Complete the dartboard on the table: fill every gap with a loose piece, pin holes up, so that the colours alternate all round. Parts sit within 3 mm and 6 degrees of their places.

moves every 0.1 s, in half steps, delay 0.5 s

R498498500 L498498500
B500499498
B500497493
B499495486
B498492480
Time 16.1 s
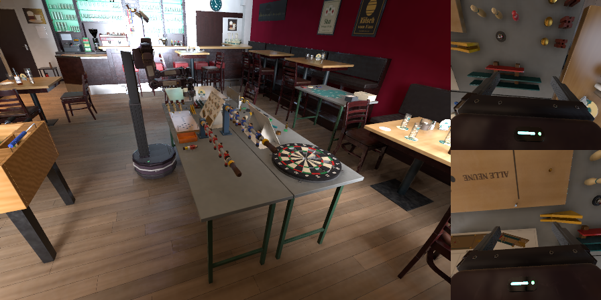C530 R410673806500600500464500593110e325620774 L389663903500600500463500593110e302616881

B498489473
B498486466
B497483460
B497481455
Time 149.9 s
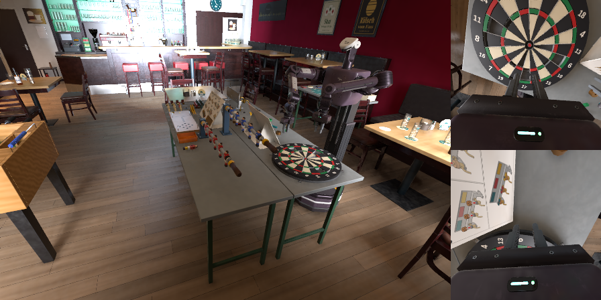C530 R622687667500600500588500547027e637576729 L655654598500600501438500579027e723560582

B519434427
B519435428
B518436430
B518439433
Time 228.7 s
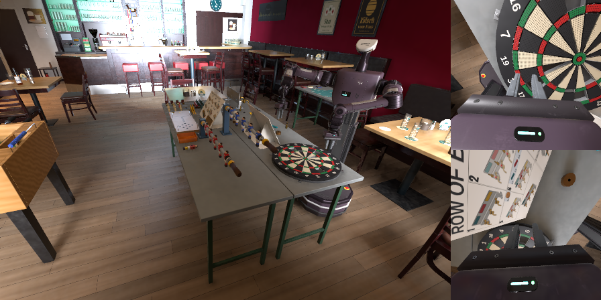C530 R608657665501600500576500566027e638574730 L691686590500600500400500507024e756588569

hold
R504498501 B499498500
B497494499
B495490499
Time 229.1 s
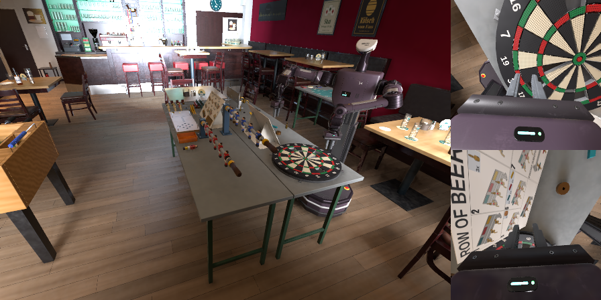C530 R606657668500600500578500563027e639574732 L691686590500600500400500507024e756588569

B494485498
B492481498
B490477497
B488474497
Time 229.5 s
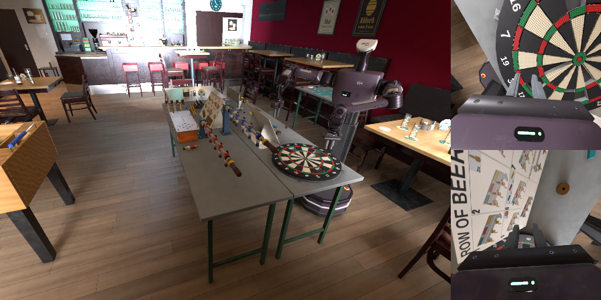C530 R605656669500600501578500563027e639574734 L691687591500600500400500507024e755588570

B486470496
B484467496
B483463495
B482460495
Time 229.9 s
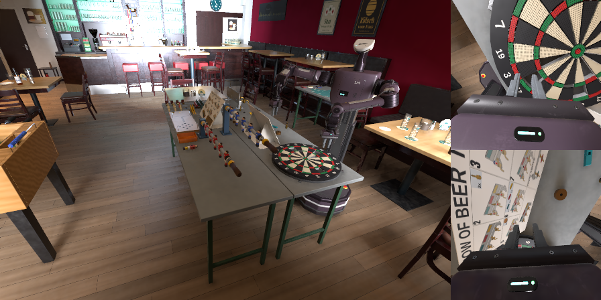C530 R602657677500600500578500562027e635574742 L687686598500600500400500507024e750588578

B480457495
B479454494
B478452494
B476450494
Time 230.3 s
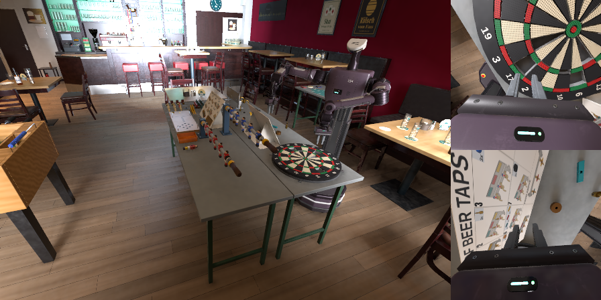C530 R596657692500600500579500561027e629574759 L679686613500600500400500509024e742588593

B475447493
B475445493
B474443493
B473442493
